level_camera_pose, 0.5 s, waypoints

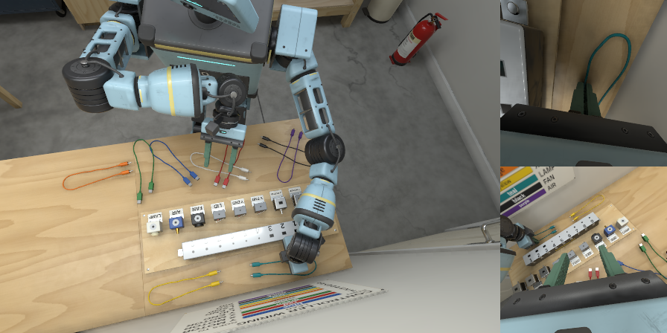R -26 707 254, -13 74 -66, -98 -1 18, 56. L 218 973 7, 2 99 -14, 21 -14 -97, 3. Base. Camera 1847, 8 94 33, 100 -9 0
R493677313487574434402499518056 L555743252502599486521486403003 B500500500

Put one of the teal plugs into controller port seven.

L554701251492597476487475404000
